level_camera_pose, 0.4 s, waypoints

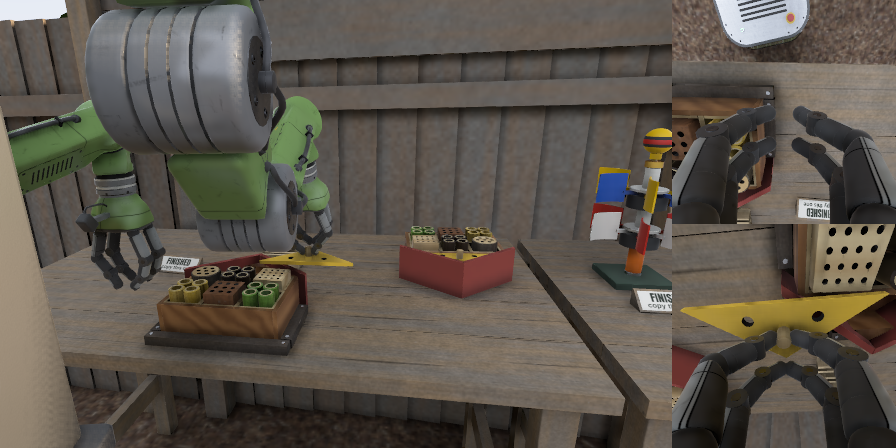R -58 278 795, 6 97 25, -98 0 21, 9, tips 18 -12 146, 18 13 146, -18 7 146, -18 -4 146. L -361 285 659, 0 100 0, -99 0 17, 16, tips 18 16 146, 18 -16 147, -18 -16 147, -18 16 146. Base. Camera 404, -1 29 96, 100 2 0
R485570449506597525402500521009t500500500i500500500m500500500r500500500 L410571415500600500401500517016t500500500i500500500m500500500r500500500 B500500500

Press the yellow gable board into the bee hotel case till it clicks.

R461570455504596526401500517000t500510496i500485494m500485493r500516492 Lm500500501
